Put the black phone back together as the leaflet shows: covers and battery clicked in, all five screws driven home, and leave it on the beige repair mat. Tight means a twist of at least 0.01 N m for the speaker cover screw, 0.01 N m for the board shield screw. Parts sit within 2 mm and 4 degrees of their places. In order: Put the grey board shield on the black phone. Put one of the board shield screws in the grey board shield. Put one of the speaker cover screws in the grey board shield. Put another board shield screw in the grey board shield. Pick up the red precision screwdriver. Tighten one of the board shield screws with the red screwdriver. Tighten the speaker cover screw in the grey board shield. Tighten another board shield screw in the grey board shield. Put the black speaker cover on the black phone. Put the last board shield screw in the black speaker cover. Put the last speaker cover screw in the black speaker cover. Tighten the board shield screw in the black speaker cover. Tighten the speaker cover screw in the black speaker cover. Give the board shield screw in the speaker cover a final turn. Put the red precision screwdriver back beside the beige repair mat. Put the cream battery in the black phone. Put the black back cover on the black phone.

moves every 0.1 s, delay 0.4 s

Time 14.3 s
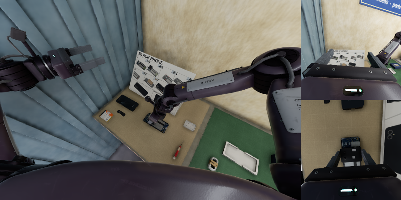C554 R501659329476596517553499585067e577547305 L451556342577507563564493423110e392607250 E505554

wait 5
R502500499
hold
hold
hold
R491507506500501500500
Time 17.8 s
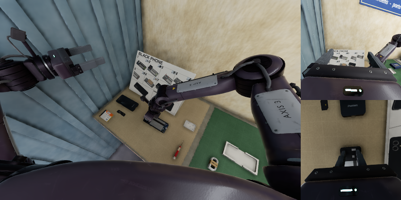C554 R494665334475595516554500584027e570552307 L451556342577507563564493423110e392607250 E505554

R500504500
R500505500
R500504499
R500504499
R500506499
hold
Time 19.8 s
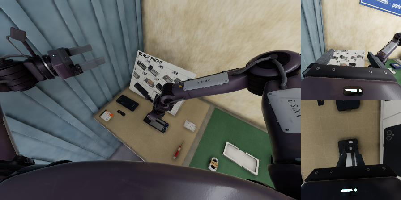C554 R504661331478597515559501581026e577548305 L451555341577507563564493423110e392607250 E505554

R549498483496509496500e532500478
R550499483496509495500e529503477
R550500483496510495500e528507475
R548499484496510495500e526504474
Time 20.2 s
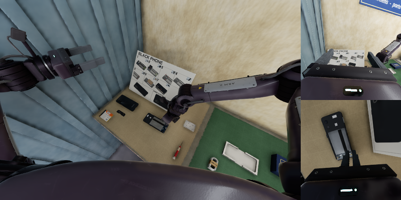C554 R525660324486598510570503571009e593549298 L450555342577507563564493423110e391607250 E505554

R542499485496508496500e520502478
R534500487497506497500e517506480
R525500491498505497500e512507484
R518500493499503498500e507503491
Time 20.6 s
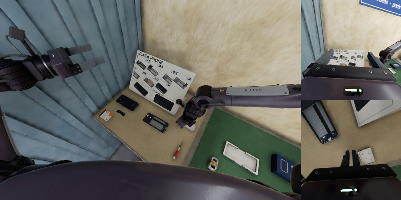C554 R547659317493600505580502560009e608550287 L450555342577507563564493423110e391607251 E505554

R511499496499502499500
R506499497
R503499498500501499500
hold
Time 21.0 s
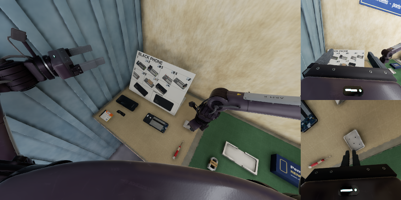C554 R561660313498600501585501552009e616553277 L450556342577507563564493423110e391608250 E505554

hold
hold
hold
hold
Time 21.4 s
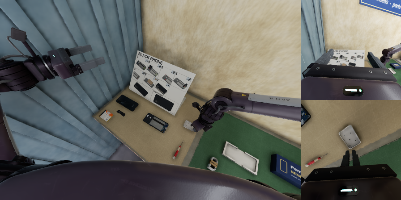C554 R566660311500600500587500549009e618552275 L450556342577507563564493423110e391607250 E505554

hold
R498502504500505500500
R496505508500511500500
R493507512500516500500
R491508514500519500500
R492508514500519500500
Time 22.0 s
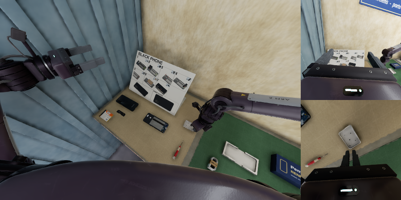C554 R566660311500600500587500549009e618552275 L450556342577507563564493423110e391607250 E505554

R494508511500516500500
R497506506501509500500
R499504501
R500504499
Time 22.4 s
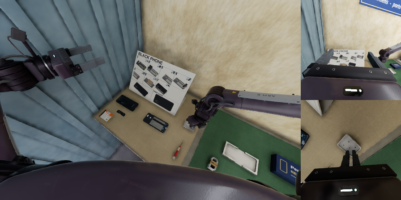C554 R563663317500600500596500528009e614555280 L450556342577507563564493423110e391607250 E505554

R500504499
R501503499
R501502499
hold
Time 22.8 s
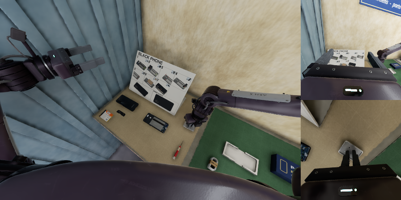C554 R561666320501600500599499513009e612557283 L450556342577507563564493423110e391608250 E505554

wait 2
R500499499
R500498499
hold
R500498499
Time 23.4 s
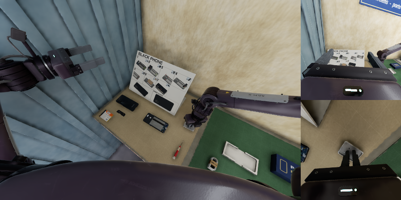C554 R561668320500600500599500513009e611558283 L450556342577507563564493423110e391608250 E505554

R500499499500500500497
hold
hold
hold
hold
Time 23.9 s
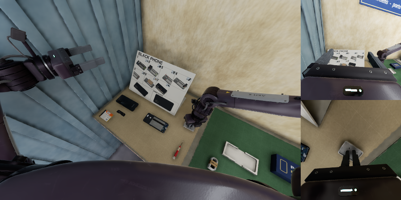C554 R561667320501600500599499514009e611558283 L450556342577507563564493423110e391608250 E505554

R501499499
hold
hold
hold
R500493499
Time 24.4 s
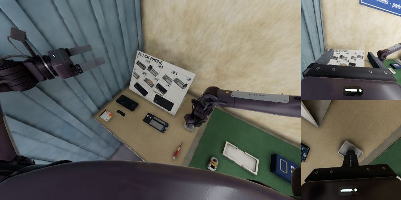C554 R561667320501600500599499514003e611558283 L450556342577507563564493423110e391608250 E505554

R496486499
R482487501
R467492503
R456497504500499500500e473501527
R451500504e467503529
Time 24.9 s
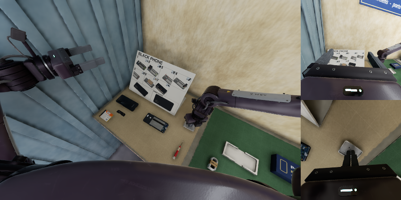C554 R561665320501600500599499514003e612557283 L450556342577507563564493423110e391608250 E505554

R450501504500499500500e463505528
R451501503
R451500503
R451499503500499500500
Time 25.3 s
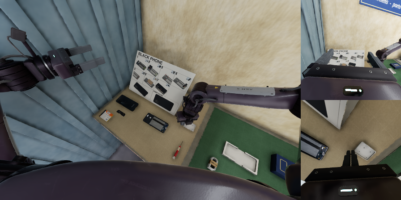C554 R545662322500600500599500514003e604557290 L450556342577507563564493423110e391607250 E505554

R451500503
R453501504501499501500
R459500503
R467500502
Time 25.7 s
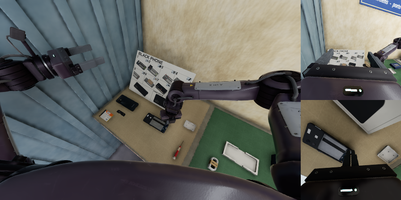C554 R523662323501600500599499515003e588559301 L450555342577507563564493423110e392607250 E505554

R476500501500499500500
R483499500
R490499500
R495500500
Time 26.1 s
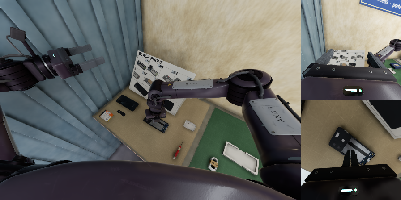C554 R503663325500600500599500516003e570563307 L451555342577507563564493423110e392607250 E505554

hold
R500499499
hold
hold
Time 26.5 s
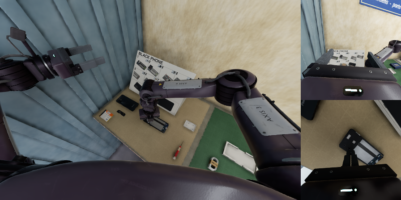C554 R496663326500600500598500517003e562564308 L451555342577507563564493423110e392607250 E505554

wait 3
R501503499
R500506499
R500505499
R501503499
R501502499
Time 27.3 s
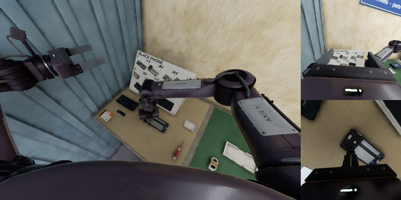C554 R496663326500600500598500517003e561564308 L451555342577507563564493423110e392607250 E505554

hold
hold
hold
R501500498
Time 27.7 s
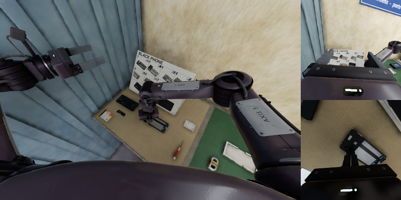C554 R496665326500600500598500517003e560565308 L451555342577507563564493423110e392607250 E505554

hold
R501501498
R501502499500500500514
hold
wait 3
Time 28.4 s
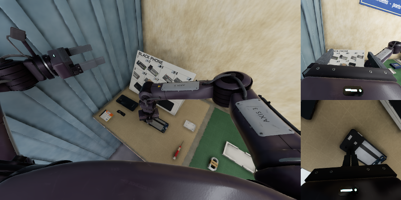C554 R496666325500600500598500517003e560566308 L451555342577507563564493423110e392607250 E505554

hold
hold
hold
hold
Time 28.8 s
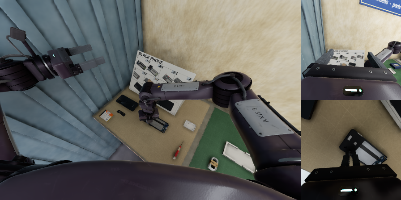C554 R496666325500600500598500517016e560566308 L451555342577507563564493423110e392607250 E505554

hold
R501496499
R500493499
R495495498
R490498497
R493500497
R498501498
R501503499
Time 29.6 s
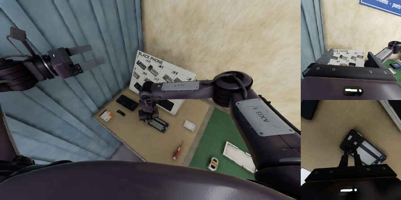C554 R496666325500600500598500517017e560565308 L451555342577507563564493423110e392607250 E505554

R502503499
R501503499
R501503499
hold
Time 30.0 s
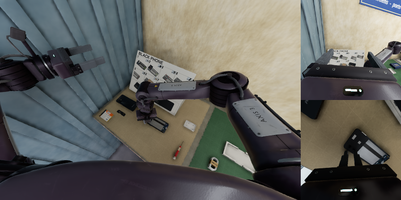C554 R493665325500600500599500517017e558566308 L451555342577507563564493423110e392607250 E505554

hold
hold
R501503499
hold
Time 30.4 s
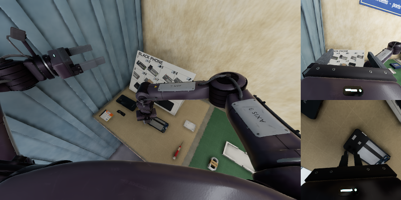C554 R492666325500600500598500517017e557566308 L451555342577507563564493423110e392607251 E505554

hold
R501496499
R504489499500501501497
R516485498500505501496
R530487497501509500500e530490498
R543493497500513500500e538493495
R550498497500516500497e544496491
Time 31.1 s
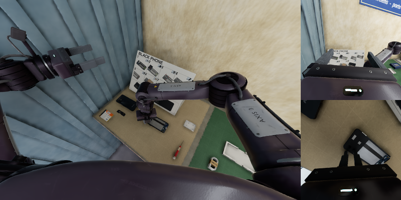C554 R493666325501600500598499517017e557566308 L451555342577507563564493423110e392607251 E505554

R552500497500517500500
R552500497500516500500
R552500496499516500500
R552500496499516500500
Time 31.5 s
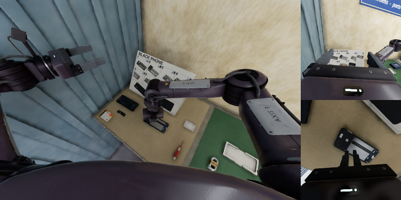C554 R505661325500600500600500504013e570563307 L451556341577507563564493423110e392608250 E505554

R552500497500516500500
R551500497500516499500
R545500497500514499500
R536500498500511500500
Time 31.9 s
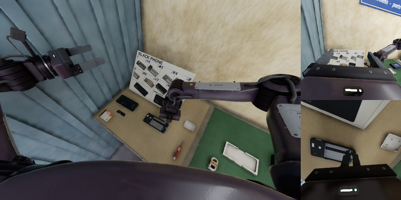C554 R527661324500600500598500479009e590562299 L451556341577507563564493423110e392607250 E505554

R527500498500508500500e515494486
R519500498500506500500e510496490
R512499498500504500500e505500494
R507499499e501501498
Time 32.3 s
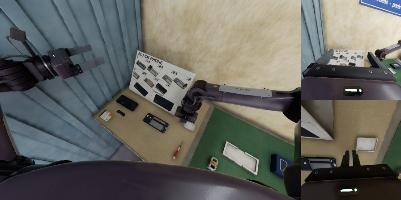C554 R549661323500600500590500456009e606561288 L450556342577507563564493423110e391607250 E505554

R503500499500501499500e499501501
Re499500502
R500500499500500500500
R500499499
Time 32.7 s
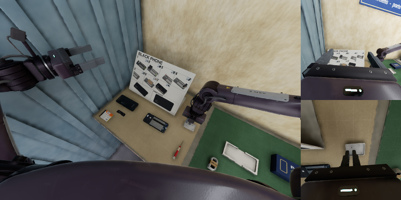C554 R558661323500600500585500447009e611560283 L450556342577507563564493423110e391608250 E505554

hold
hold
hold
R501504500
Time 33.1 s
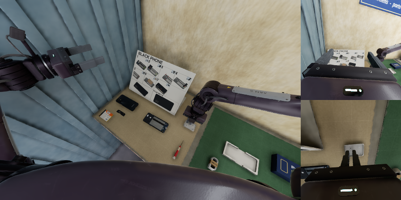C554 R559661323500600500585500447009e612559283 L450555342577507563564493423110e391607251 E505554

R502509501
R502509501
R501507501
R501506500
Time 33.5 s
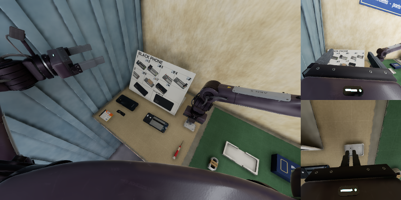C554 R559661323500600500585500447009e612559283 L450555342577507563564493423110e391607251 E505554

R500504499
R500502499
R500502499
hold
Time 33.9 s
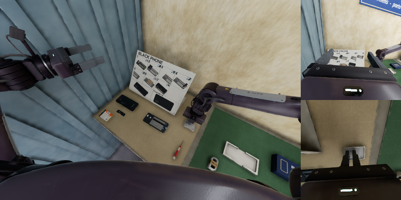C554 R559665324500600500585500447009e611561283 L450555342577507563564493423110e391607251 E505554

hold
hold
R501499499500500500497
hold
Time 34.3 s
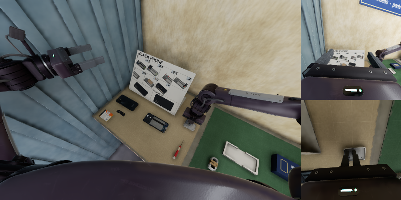C554 R559666324500600500585500447009e611562284 L450555342577507563564493423110e391607251 E505554

hold
R500500499
hold
R500500499500500500497
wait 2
R500492499500500500508
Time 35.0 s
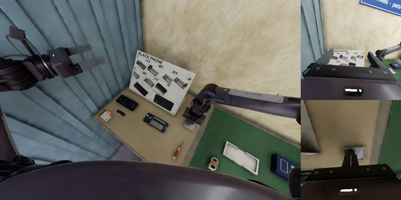C554 R559666324500600500585500447003e611562284 L450555342577507563564493423110e391607251 E505554

R496485500500499500500
R481487503500494500500
R464493507500489500500
R455498509500487500500
